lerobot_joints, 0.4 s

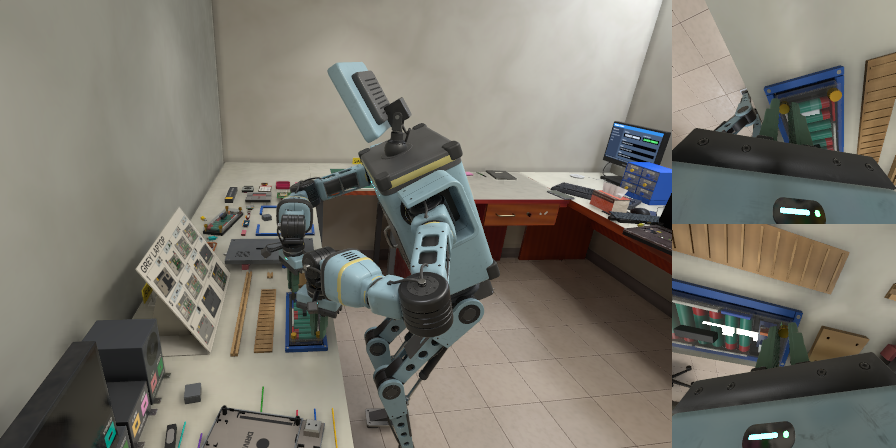R joints 98 -2 -86 86 72 -93 59, 423 95 846, 1 1 -100, 46 -89 0, 14. L joints 86 74 -76 132 74 -84 -61, 355 322 846, 0 0 -100, 88 -48 0, 14. Torso joints 413. Base. Camera 418 1198 1530, -10 -92 -39, -99 10 4
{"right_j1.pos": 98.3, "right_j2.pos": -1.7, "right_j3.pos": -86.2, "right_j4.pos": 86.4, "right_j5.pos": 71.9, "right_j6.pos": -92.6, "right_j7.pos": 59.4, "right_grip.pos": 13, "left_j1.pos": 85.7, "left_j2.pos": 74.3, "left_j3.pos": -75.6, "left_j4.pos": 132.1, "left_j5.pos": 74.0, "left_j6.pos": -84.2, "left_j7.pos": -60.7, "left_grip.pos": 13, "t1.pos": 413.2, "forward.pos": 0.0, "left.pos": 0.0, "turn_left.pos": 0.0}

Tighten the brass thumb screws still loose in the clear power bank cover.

{"right_j1.pos": 93.5, "right_j2.pos": -1.9, "right_j3.pos": -80.8, "right_j4.pos": 86.3, "right_j5.pos": 66.5, "right_j6.pos": -96.9, "right_j7.pos": 110.6, "right_grip.pos": 9, "left_j1.pos": 88.9, "left_j2.pos": 74.1, "left_j3.pos": -79.2, "left_j4.pos": 131.9, "left_j5.pos": 74.3, "left_j6.pos": -83.8, "left_j7.pos": -113.6, "left_grip.pos": 8, "t1.pos": 412.9, "forward.pos": 0.0, "left.pos": -0.1, "turn_left.pos": 0.0}
